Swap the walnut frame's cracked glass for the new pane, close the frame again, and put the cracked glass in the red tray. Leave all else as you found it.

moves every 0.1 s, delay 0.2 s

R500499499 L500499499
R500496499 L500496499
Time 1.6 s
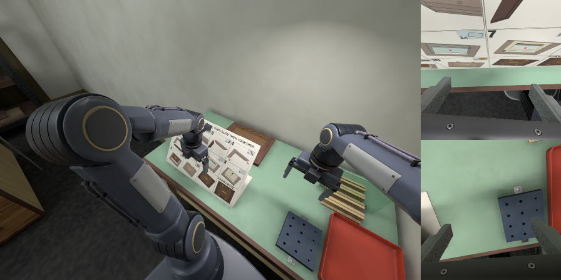C545 R578620317500600500572500430110e571539242 L483634350500600500572500430110e455533290 E544544

R500490499e500491500 L500489499e500491500
R500481498e500482500 L500481498e500482500
R500476498e500476500 L500476499e500476500
R500479498e500478501 L500479498e500478501
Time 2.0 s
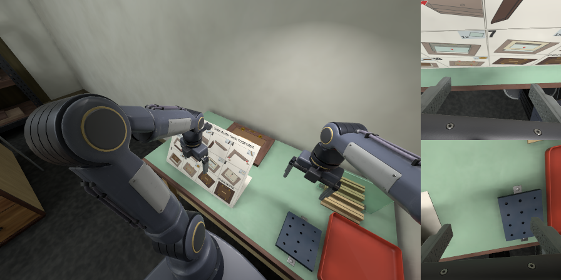C545 R578620317500600500572500430110e571540242 L483633350500600500572500430110e455535290 E544544

R500485499e500483501 L500485499e501483502
L500493499
hold
hold
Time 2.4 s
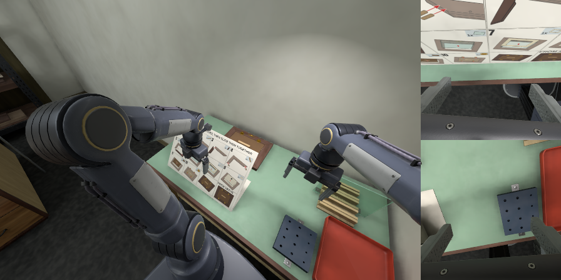C545 R578620317500600500572500430110e571539242 L483634350500600500572500430110e455534290 E544544

hold
hold
R500477498500500500460
R500457498501499500460
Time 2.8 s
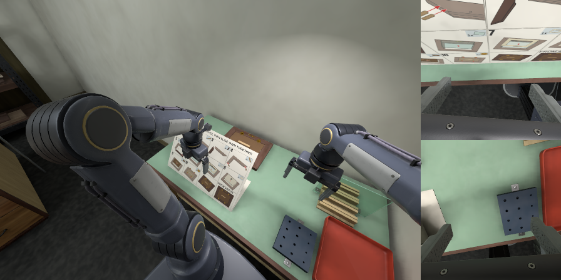C545 R578620317500600500572500430110e571539242 L483634350500600500572500430110e455533290 E544544

R500454499502497501460
R502466499502494503500
R506480501504489505460
R507490501506486506468
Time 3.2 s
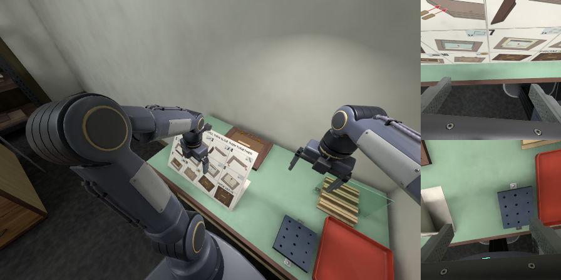C545 R578606317499600501574501432099e571537239 L483634350500600500572500430110e455533290 E544544

R507497501507484506500
R506498500507484506500
R507498501507483507500
R507499501506483507500
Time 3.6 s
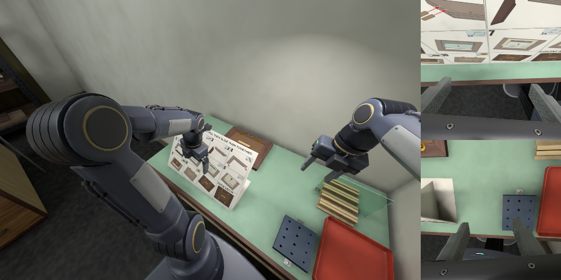C545 R581602318490599508585513449060e575537236 L483634350500600500572500430110e455533290 E544544

R507499501506484507500
R506499501507484507500
R507498500507484507500
R507499500507483507500
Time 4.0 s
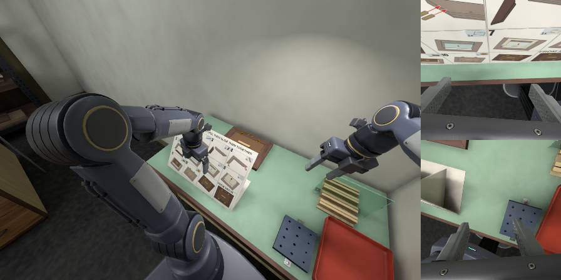C545 R584602319478597513593525472060e580539234 L483634350500600500572500430110e455533290 E544544

R506499500507483507500
R506499500507484507500
R506498500507484507500
R507498500507483507500
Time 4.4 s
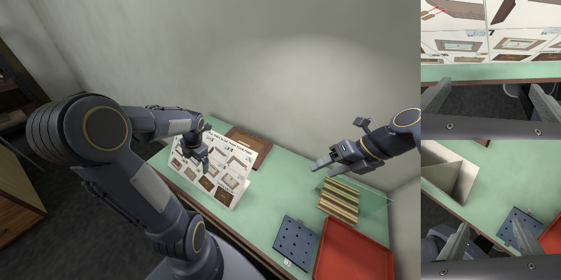C545 R586602319465592516593536497060e586541234 L483634350500600500572500430110e455533290 E544544

R507498500507483507500
R507499500507483507500
R506498499507484507500
R506498499507484507500
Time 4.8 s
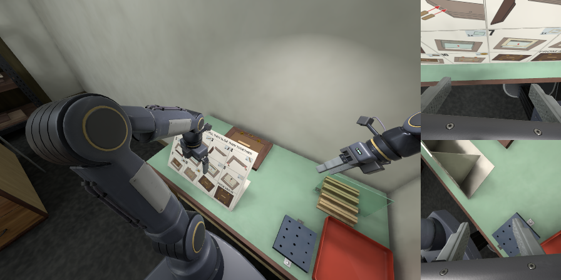C545 R589601320452587515587544523060e592545236 L483634350500600500572500430110e455533290 E544544

R507498499507484507500
R507499499507483507500
R507499499506483506500
R507499498506484506500
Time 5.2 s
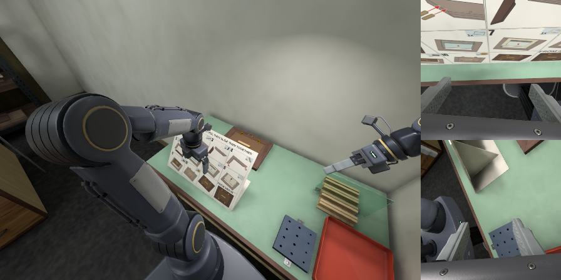C545 R592601320441580510574549546060e598551240 L483634350500600500572500430110e455533290 E544544

R504499498504491504500
hold
hold
R499499499500500500500
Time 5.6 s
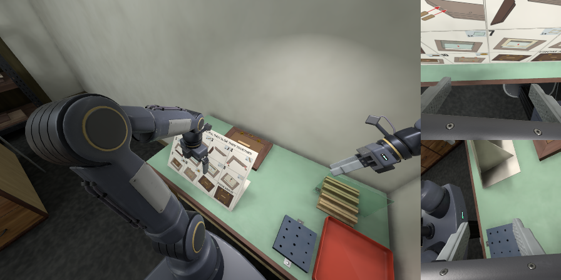C545 R595600320434575505561550562060e602557245 L483634350500600500572500430110e454533290 E544544

hold
hold
B499506501
B498515503
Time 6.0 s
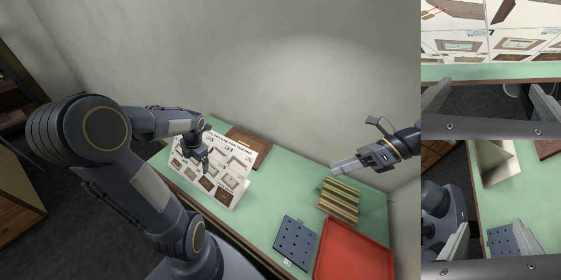C545 R595600320434575504561550562060e602557245 L483634350500600500572500430110e455533290 E544544

B497527505
B496537507
B495547509
B493555510
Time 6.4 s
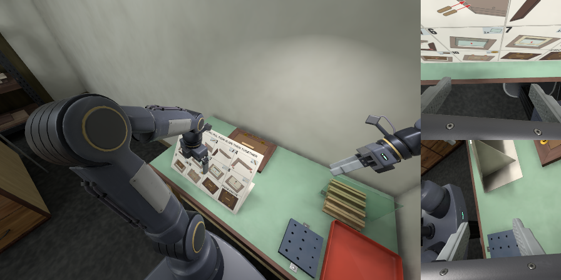C545 R594600320434575505561550562060e603557244 L483633351500600500572500430110e455533289 E544544

B492563512
B492566513
B492571514
B491571513
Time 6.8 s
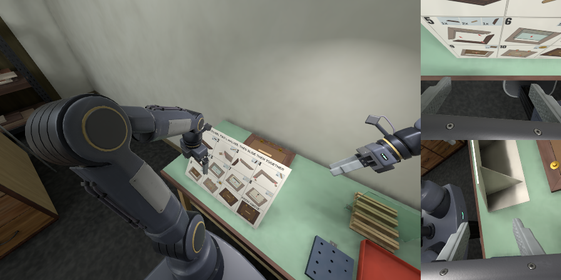C545 R594600320434575505561550562060e605557242 L483633350500600500572500430110e457533288 E544544

B491570513
B492566512
B493561512
B493556511
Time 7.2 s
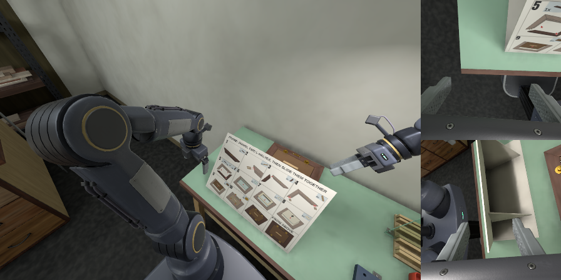C545 R595600320434575504561550562060e605557242 L483634350500600500572500430110e458533288 E544544

B494548509
B496538507
B497529505
B498516503
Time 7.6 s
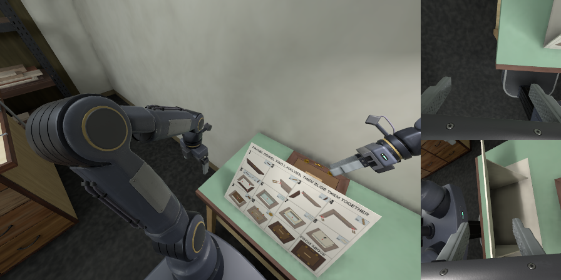C545 R595600320434575504561550562060e605557243 L483634350500600500572500430110e457533288 E544544

hold
hold
hold
hold
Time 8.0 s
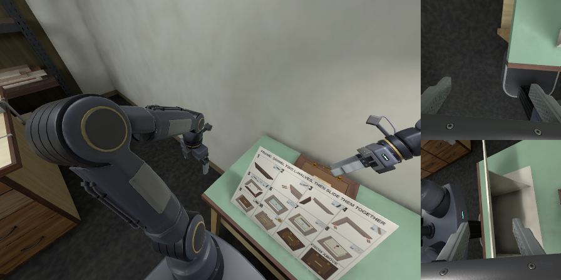C545 R595600319434575504561550562060e603557245 L483633350500600500572500430110e455533290 E544544

hold
hold
hold
hold
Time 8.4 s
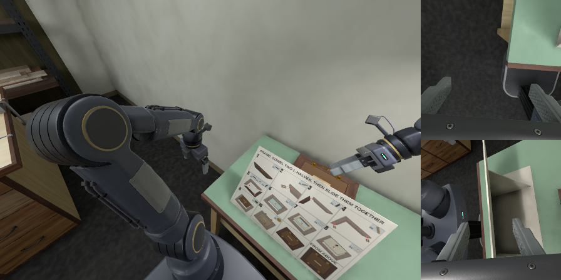C545 R595600320434575504561550562060e602557245 L483634350500600500572500430110e455533290 E544544

E486500
E459501
E423503
E392504
E374504
E374504
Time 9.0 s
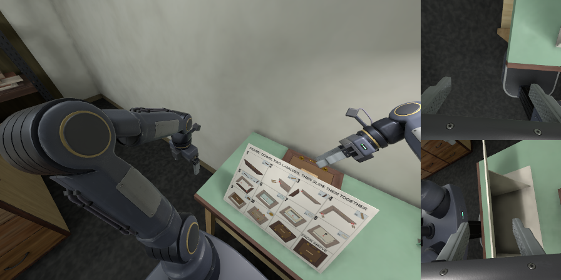C545 R583600331434575496553550569060e599557258 L468633348500600500580500440110e447533284 E537545

E392503
E425503
hold
hold
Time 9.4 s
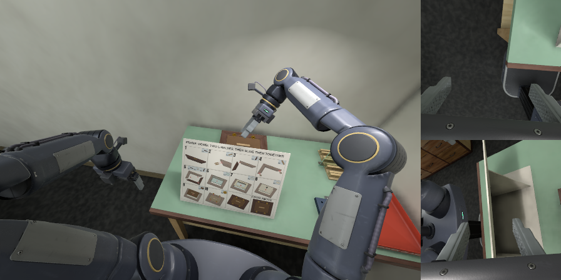C546 R523600359444575465513550586060e573557303 L414633318500600500599500486110e427533252 E508545

hold
hold
hold
hold
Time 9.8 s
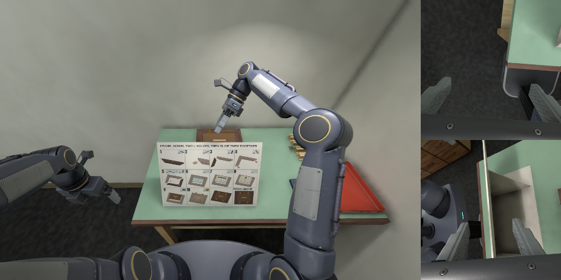C546 R504600361450575457501550587060e562557313 L403633305500600500600500500110e424533242 E500546

R496509491
R491518484
R489522481
R490519484
R491516488
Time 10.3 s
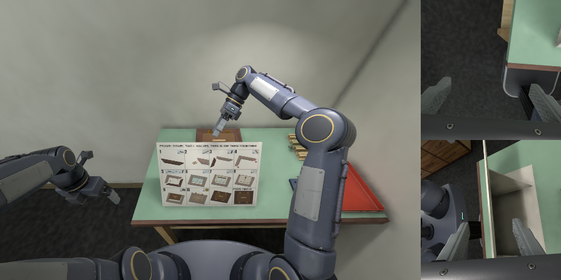C546 R502604358450575457500550587060e563555311 L403633305500600500600500500110e424533242 E500546

R491514490
R491514490
R491513490
R494508493
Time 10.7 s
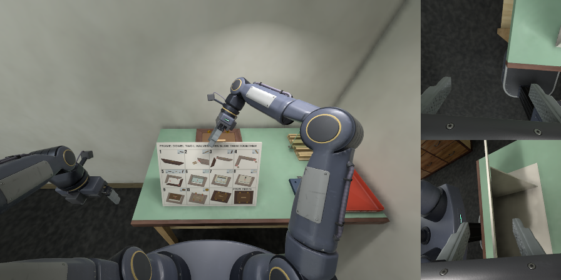C546 R498611353450575457500550587060e564554310 L403633305500600500600500500110e424533242 E500546

hold
R501500499
hold
hold
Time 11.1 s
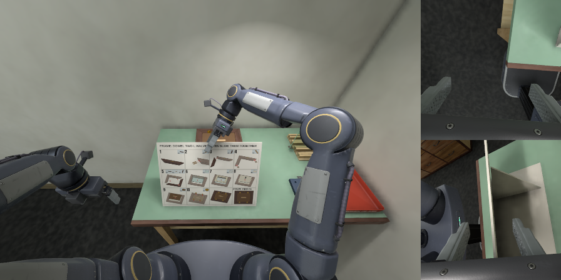C546 R495615351450575457500550587060e563554310 L403633305500600500600500500110e424533242 E500546

hold
hold
R501499498
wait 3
R501499499500500500460
R501499499500500500460
R500499499500500500460
hold
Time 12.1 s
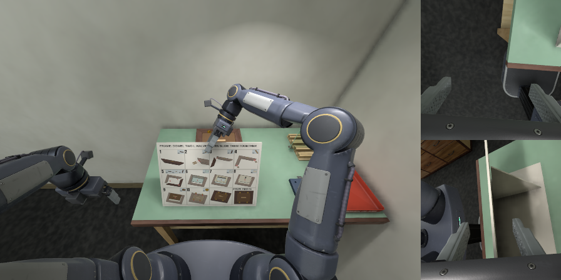C546 R496615351450575457500550587060e564554309 L403633305500600500600500500110e424533242 E500546

R500500499500500500460
R501500499500500500464
hold
hold
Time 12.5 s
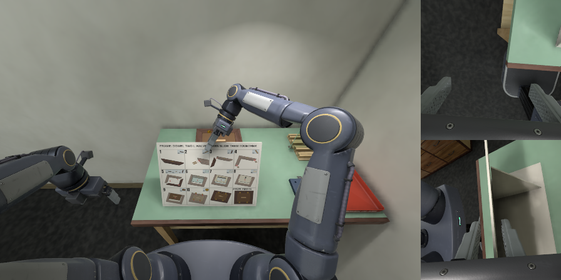C546 R495615351450575457501550587022e563554309 L403633305500600500600500500110e424533242 E500546

hold
hold
hold
hold
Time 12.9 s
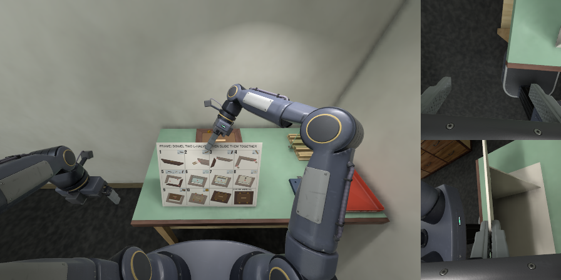C546 R496615351450575457501550587003e563554309 L403633305500600500600500500110e424533242 E500546

hold
R501489499
R500479499
R498473500500502500500
R496472503500504500500
R491478508499509500500
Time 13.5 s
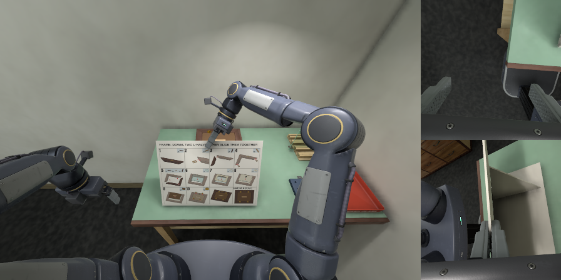C546 R495611351450575457501550587003e563553309 L403633305500600500600500500110e424533242 E500546

R485485513499514501500
R481492517500518501500
R480494519500519500500
R479496519500520500500
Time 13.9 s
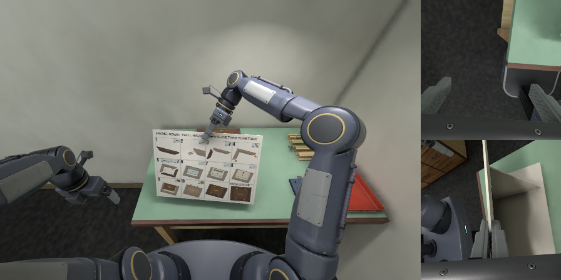C546 R492603354445575463511550586003e562551307 L403633305500600500600500500110e424533242 E500546

R478496520499520500500
R478497519500520500500
R479497519500520500500
R480498520500521501500
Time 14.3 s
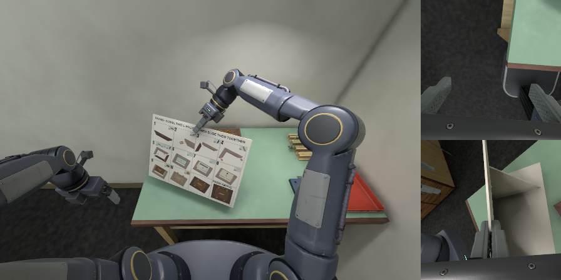C546 R483601363437575481535550579003e559550306 L403633305500600500600500500110e424533242 E500546

R480498520499520501500
R480499520499520500500
R479498520500520500500
R481498520500520500500
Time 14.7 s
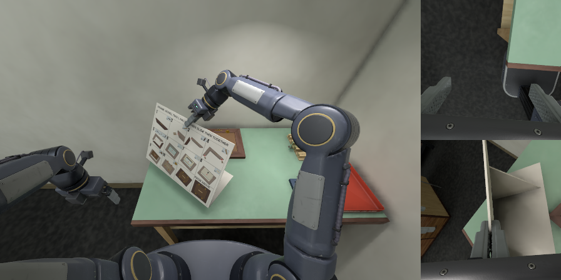C546 R474601371434575500556550566003e554548305 L403633305500600500600500500110e424533242 E500546

R481498519500520500500
R482498519500520500500
R481498519500520501500
R482498520500520501500
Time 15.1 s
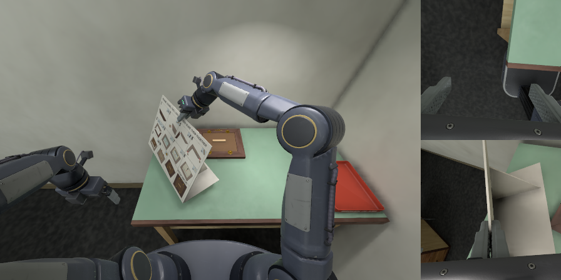C546 R465601380437575519573549547003e546548304 L403633305500600500600500500110e424533242 E500546

R482499519500520501500
R482498519500520501500
R483499518500520501500
R486503516500517501500
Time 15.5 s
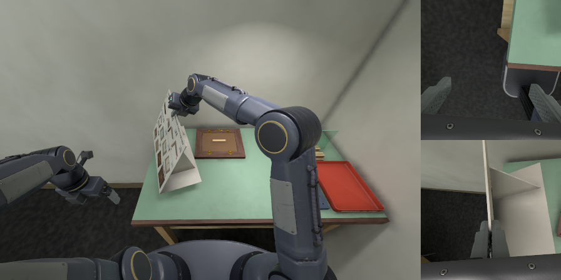C546 R458601389445575536584549524003e534548303 L403633305500600500600500500110e425533242 E500546

R489509512500513501500
R495516506500507500500
R498521502500503500500
R501521499
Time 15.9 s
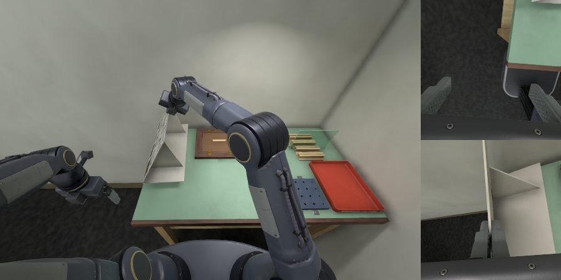C546 R451603396456575549587550502003e521552302 L403633305500600500600500500110e425533242 E500546

R501518499
R502512498
R501509498
hold
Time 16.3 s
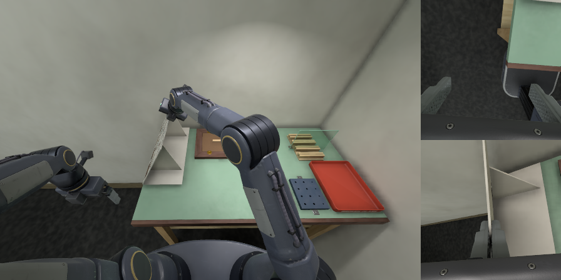C546 R450612397457575550587549500003e519554303 L403633305500600500600500500110e425533242 E500546

R501500499500500501500
hold
hold
hold
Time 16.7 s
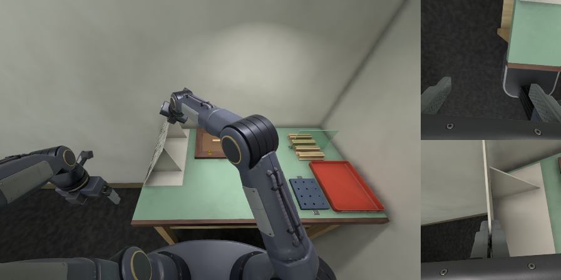C546 R450615397457575550587550500003e519555304 L403633305500600500600500500110e425533242 E500546

hold
R501499498500500500537
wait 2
R501499499
hold
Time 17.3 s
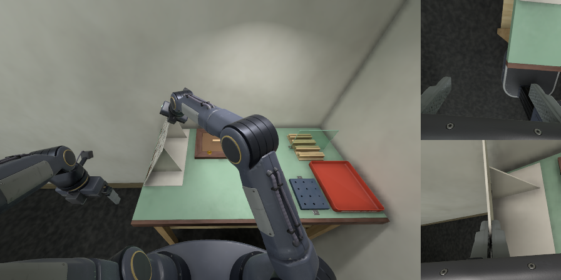C546 R450615397457575550587549500003e519555303 L403633305500600500600500500110e425533242 E500546

hold
hold
hold
hold
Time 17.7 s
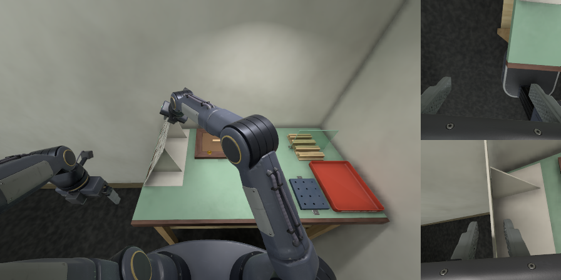C546 R450615397457575550587550500040e519555304 L403633305500600500600500500110e425533242 E500546

hold
R507489492500500501540
R513479485500500501540
R516473482500500500540
R518475485500500499540
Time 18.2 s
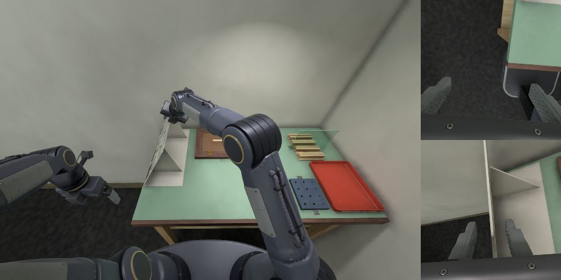C546 R452612395457575550586550500040e520554303 L403633305500600500600500500110e425533242 E500546

R522480493501500498540
R529485502501500497540
R537491514501500495532
R544495524502501494500
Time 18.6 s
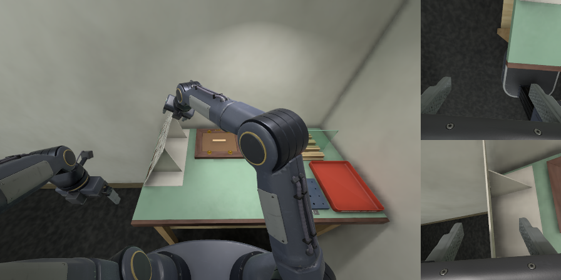C546 R459603391458575551587549500080e526546297 L403633305500600500600500500110e425533242 E500546

R548499529503501493500
R547500529503501492500
R548499530502501492500
R548499531502501492500
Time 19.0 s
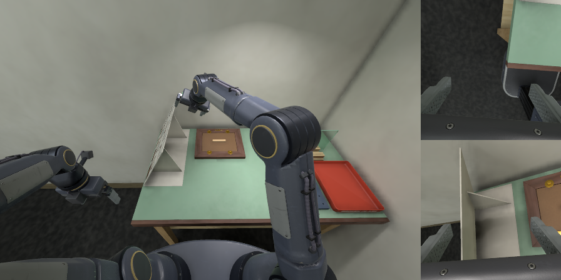C546 R477602401465577553591541501110e532546299 L403633305500600500600500500110e424533242 E500546

R549499531503501493500
R548500531503501493500
R547501529503500492500
R547503530503501492500
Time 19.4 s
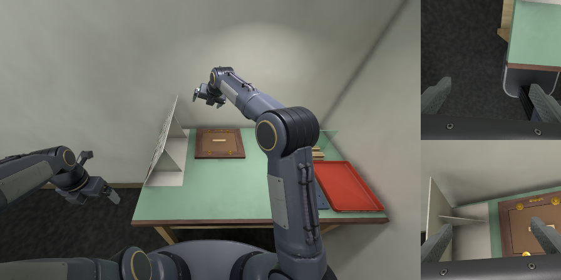C546 R496602414474579556595531501110e536550306 L403633305500600500600500500110e424533242 E500546

R544510526503501492500
R543519523503501492500
R541528519503501492500
R539534517503501493500
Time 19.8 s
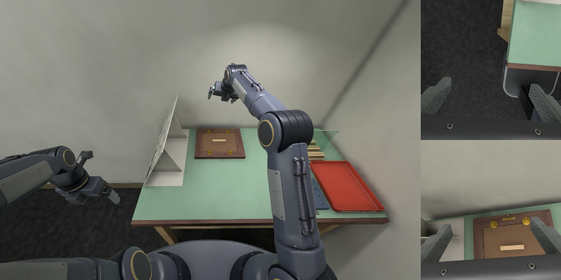C546 R514605425484579559598519501110e540557313 L403633305500600500600500500110e424533242 E500546

R537537515503501492500
R538538515503501492500
R537537515503501492500
R535535514503501493500
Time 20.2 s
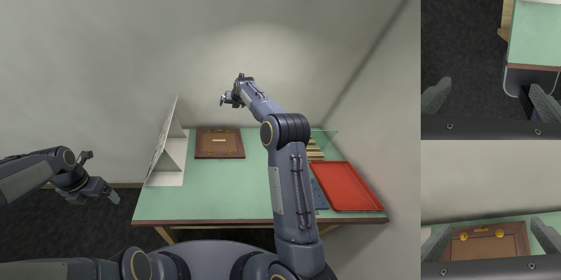C546 R530619433493578562600508501110e544563318 L403633305500600500600500500110e424533242 E500546

R523523509502500495500
hold
hold
hold
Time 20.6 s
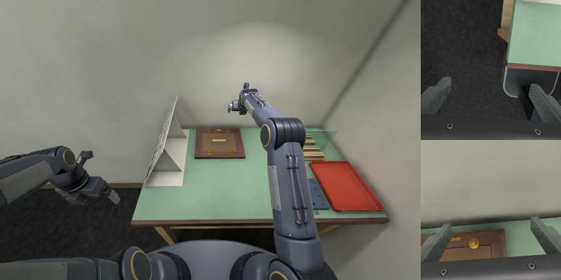C546 R541631438500577564600500500110e547570323 L403633305500600500600500500110e424533242 E500546

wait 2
R501501499 L500501499
R501506499e497509501 L500506499e499507501
R501514499e497517501 L501514499e500516501
R500522499e498524501 L501522499e500522501
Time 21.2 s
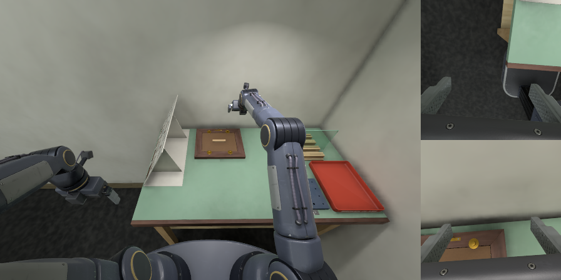C546 R541631438500577564600500500110e547570323 L403633305500600500600500500110e424533242 E500546

R500526499e500526501 L501527499e498523503
R500526499e500525501 L501526499e498523503
R500525498e500524501 L501525499e498523502
R501522498e500524501 L500522499e500522501
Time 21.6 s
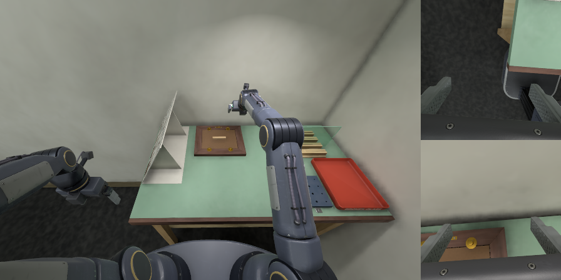C546 R541632438500577564600500500110e546570324 L403634305500600500600500500110e424533243 E500546

R501521499e500524501 L500522499e500522501
R501520499e500524501 L500521499e500522501
R500522499e500524501 L501521499e499523500
R500521499e500524501 L501521499e499523500
